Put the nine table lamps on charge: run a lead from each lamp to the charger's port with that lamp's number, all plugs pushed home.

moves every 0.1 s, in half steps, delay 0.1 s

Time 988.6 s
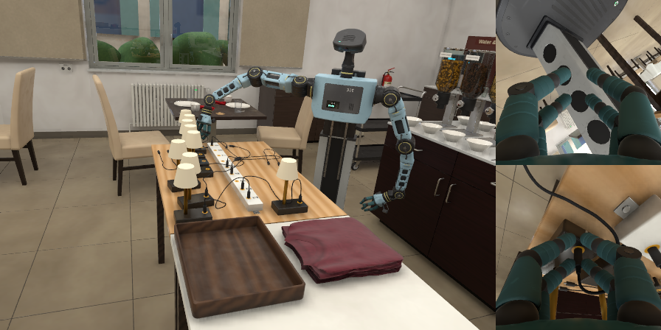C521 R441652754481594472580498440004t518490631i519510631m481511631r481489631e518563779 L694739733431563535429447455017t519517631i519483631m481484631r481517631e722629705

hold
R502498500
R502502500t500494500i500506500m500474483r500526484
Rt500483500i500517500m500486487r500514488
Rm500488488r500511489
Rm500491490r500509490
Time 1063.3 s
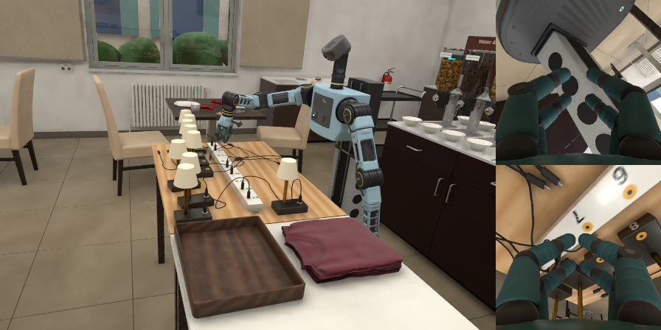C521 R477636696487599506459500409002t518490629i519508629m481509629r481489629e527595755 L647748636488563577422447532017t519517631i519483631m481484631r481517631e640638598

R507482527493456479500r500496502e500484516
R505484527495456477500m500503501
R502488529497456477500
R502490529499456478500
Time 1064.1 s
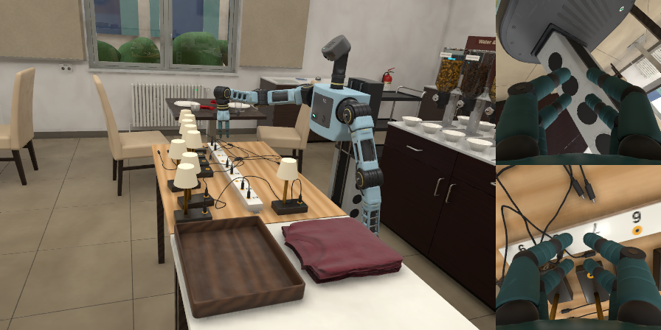C521 R478632705512599501510500400011t518486631i519513631m481514631r481486631e526590756 L647748636488563577422447532017t519517631i519483631m481484631r481517631e640638598

R498508530507456479500e493478479
R496510532507456479500e491476475
R496512532507458481500e489478472
R494512531509458481500e492480469
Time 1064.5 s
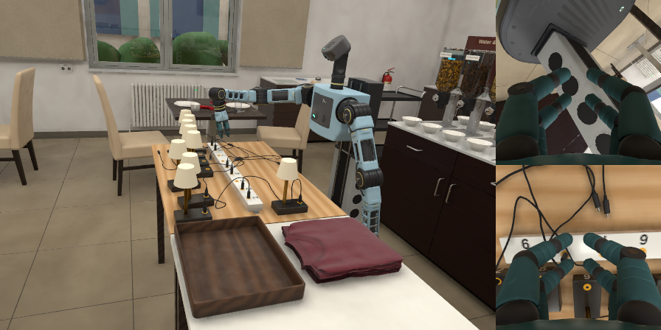C521 R478634710523597508534500406011t518486631i519513631m481514631r481486631e524587753 L647748636488563577422447532017t519517631i519483631m481484631r481517631e640638598

R494512529508462485500
R495512526508466487500
R497510520507472489500
R498508516507478491500
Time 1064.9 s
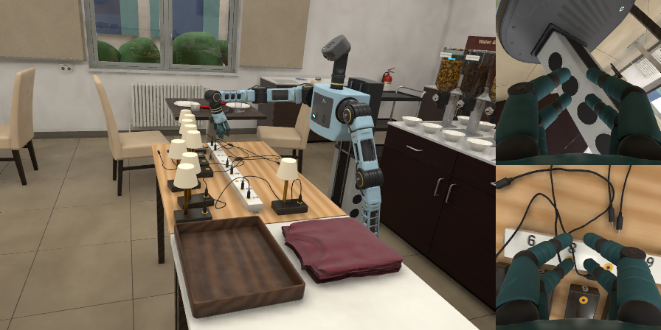C521 R477636714529594517552499415011t518486631i519513631m481514631r481486631e524585749 L647748636488563577422447532017t519517631i519483631m481484631r481517631e640638598

hold
hold
hold
hold
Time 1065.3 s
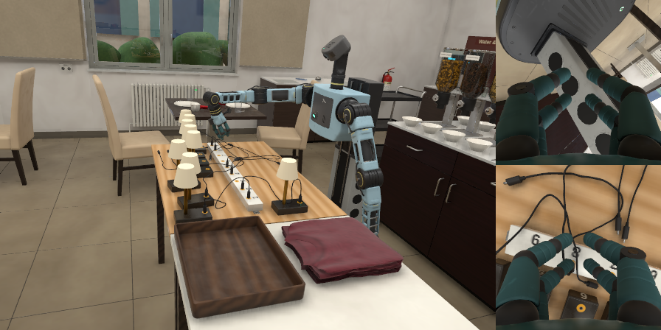C521 R476636716531593522558500419011t518486631i519513631m481514631r481486631e523585747 L647748636488563577422447532017t519517631i519483631m481484631r481517631e640638598

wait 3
R502500500
hold
hold
R504522502500500502500
R504542502
R503556504498500504500
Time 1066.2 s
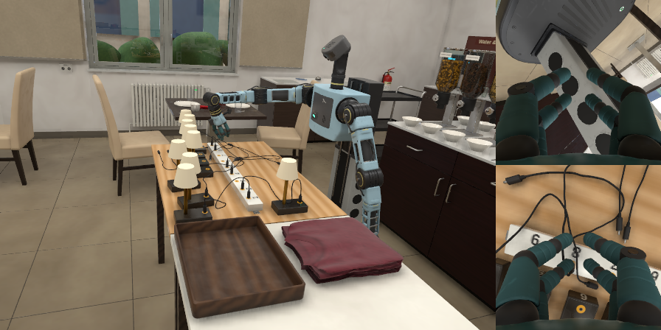C521 R477639716530593522559500419011t518486631i519513631m481514631r481486631e523586747 L647748636488563577422447532017t519517631i519483631m481484631r481517631e640638598

R503558504
R503554506498500504500
R503548506498500504500
R501540504
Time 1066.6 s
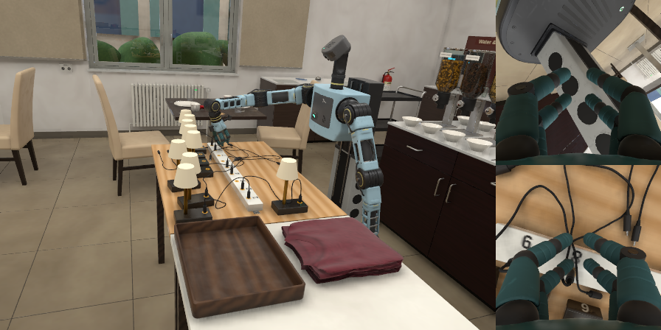C521 R477648717528594521559500419011t518486631i519513631m481514631r481486631e524590748 L647748636488563577422447532017t519517631i519483631m481484631r481517631e640638598

R502532502
R502520502
hold
hold
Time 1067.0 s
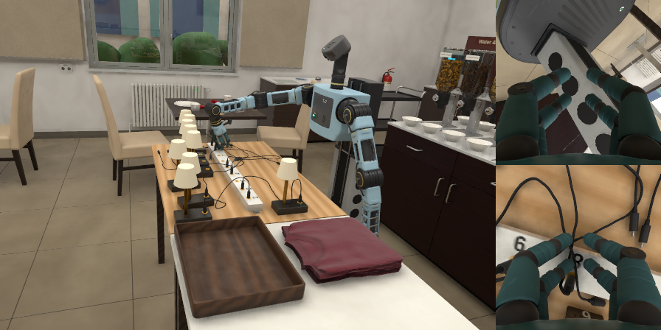C521 R477652717528594520559500419011t518486631i519513631m481514631r481487631e525592748 L647748636488563577422447532017t519517631i519483631m481484631r481517631e640638598

hold
Rr500498501
hold
hold
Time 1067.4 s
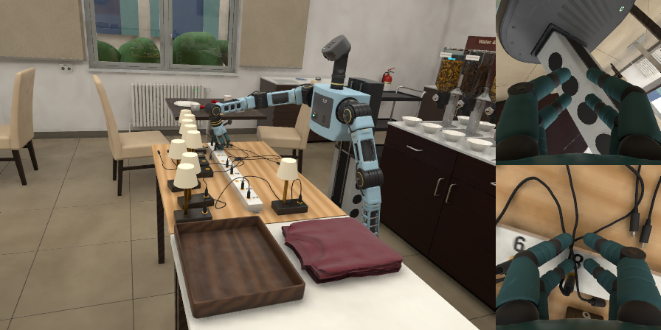C521 R477652717528594520559500419011t518486631i519513631m481514631r481487631e525592748 L647748636488563577422447532017t519517631i519483631m481484631r481517631e640638598

hold
hold
Rr500498501
hold
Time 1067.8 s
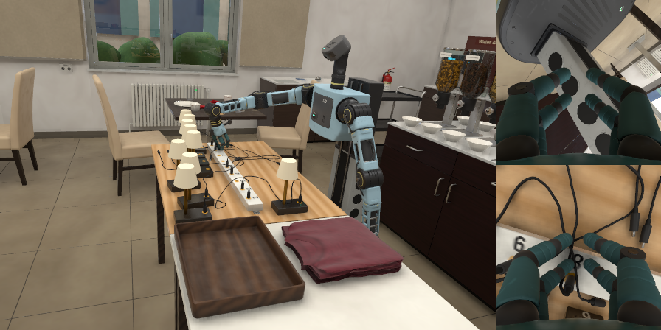C521 R477652717528594520559500419011t518486631i519513631m481514631r481487631e525592748 L647748636488563577422447532017t519517631i519483631m481484631r481517631e640638598

hold
R501502504
Rt500505500i500496500m500495500r500504501
Rr500504500
R501500504t500505500i500496500m500495500r500505500
Rt500505500i500495500m500494500r500505500
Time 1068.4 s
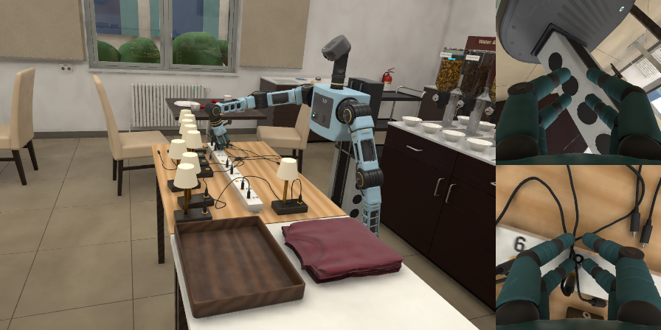C521 R477652717527594520559500419004t518490631i519511631m481510631r481489631e525592749 L647748636488563577422447532017t519517631i519483631m481484631r481517631e640638598

Rt500505500m500495500r500505500
Rt500505500i500495500m500494500r500504500
Rt500506500i500495500m500494500r500505500
Ri500494499m500493499r500506499
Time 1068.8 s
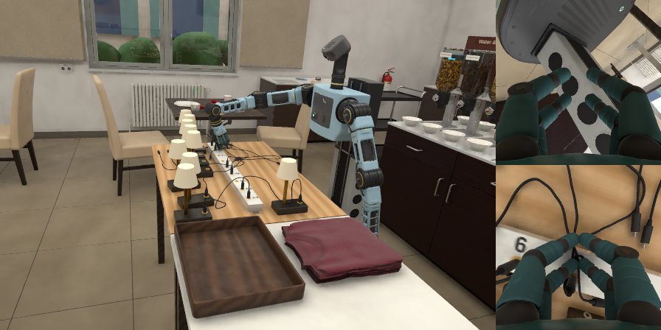C521 R477652717528594520559500419000t518495632i519508632m481506632r481492632e525592749 L647748636488563577422447532017t519517631i519483631m481484631r481517631e640638598

Rt500505499i500493499r500507499
Ri500495498m500495498r500504499
Rt500506497i500492496m500492496r500507497
Ri500492496
Ri500492497
hold
Rm500492497
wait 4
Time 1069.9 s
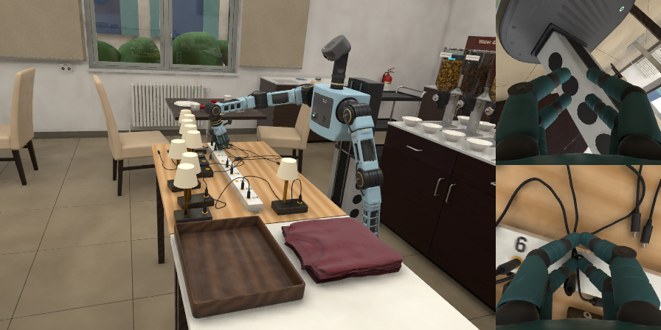C521 R477652717527594520559500419000t518496632i519508633m481505633r481492632e525592749 L647748636488563577422447532017t519517631i519483631m481484631r481517631e640638598

hold
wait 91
R502500502
R502488502
R503474504i500492497
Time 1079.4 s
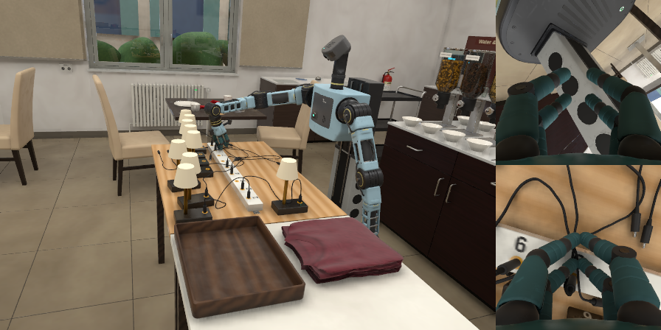C521 R477652717528594520559500419000t518496632i519508633m481505633r481492632e525592749 L647748636488563577422447532017t519517631i519483631m481484631r481517631e640638598

R512458516500496500500t500502498i500495497m500496497r500504498
R522448529500490500500t500495499i500501498m500503498r500498499
R533452543500486500500t500491499i500506498m500508498r500494499
R536462547500484500500t500491499i500506499m500509499r500494499e515484569
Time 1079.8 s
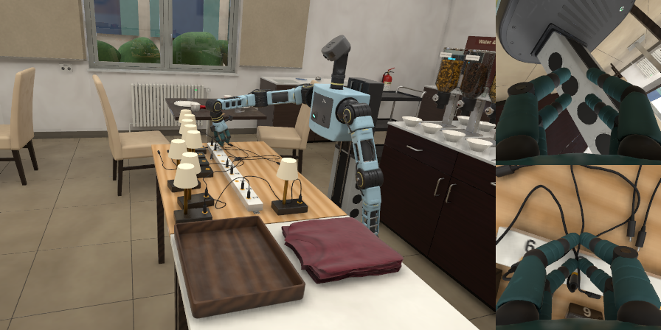C521 R478646720527594521561501421000t518493631i519508632m481507632r481491632e525590752 L647748636488563577422447532017t519517631i519483631m481484631r481517631e640638598

R533476543500486498500t500494500m500506500e515486556
R524486531500490498500
hold
hold
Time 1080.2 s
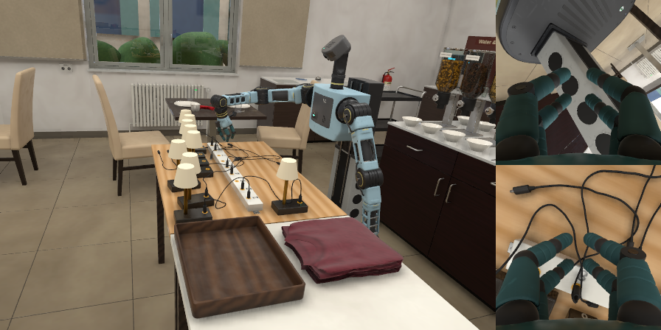C521 R483642726525594523567500425012t518486631i519514631m481513631r481486631e528588763 L647748636488563577422447532017t519517631i519483631m481484631r481517631e640638598

R503498504
hold
hold
hold
R507512509500488500500
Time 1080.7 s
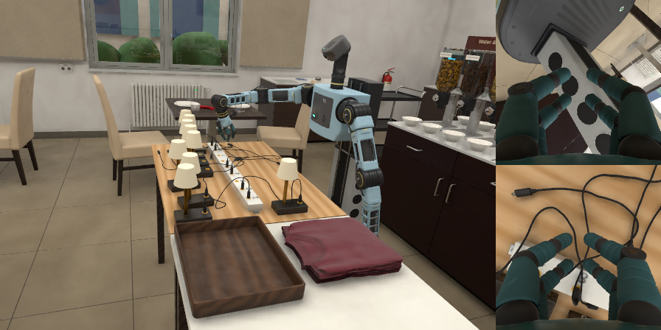C521 R483642727526594523567500426012t518486631i519514631m481513631r481486631e528588763 L647748636488563577422447532017t519517631i519483631m481484631r481517631e640638598

R510528517500478500500
R511544522500480500500
R510554519
R506556513500494500500
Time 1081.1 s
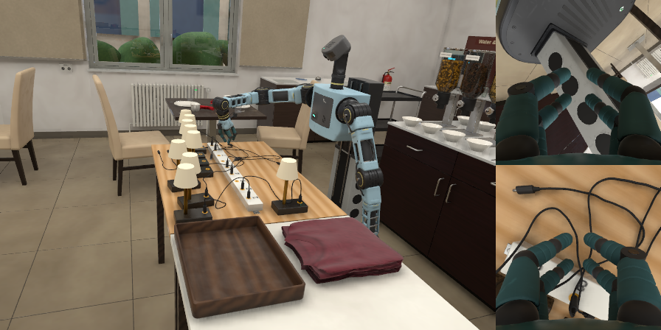C521 R485648729523594525574500432012t518486631i519514631m481513631r481486631e529590766 L647748636488563577422447532017t519517631i519483631m481484631r481517631e640638598

R503552506
R502544502
R502536500
R502524500
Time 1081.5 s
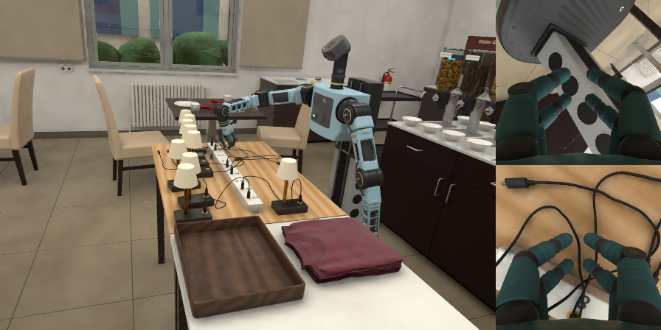C521 R485655730523594526574500433012t518486631i519514631m481513631r481486631e529593765 L647748636488563577422447532017t519517631i519483631m481484631r481517631e640638598

hold
hold
Rt500505500i500495500m500495500r500504500
hold
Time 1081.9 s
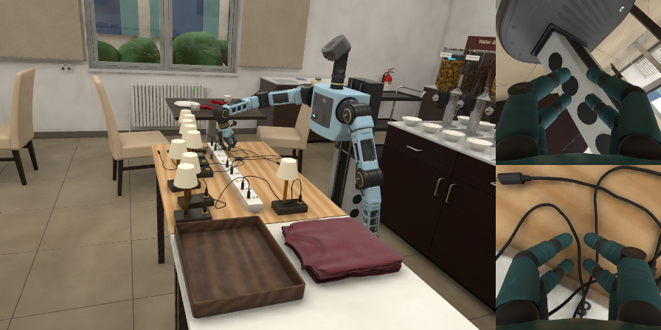C521 R485657730523594526574500433010t518487631i519513631m481513631r481487631e530593765 L647748636488563577422447532017t519517631i519483631m481484631r481517631e640638598

Rt500506500i500495500m500495500r500504500
Rt500506500i500495500m500495500r500504500
R502496502t500505500i500495500m500495500r500504500
R502488502t500506500i500495500m500495500r500504500
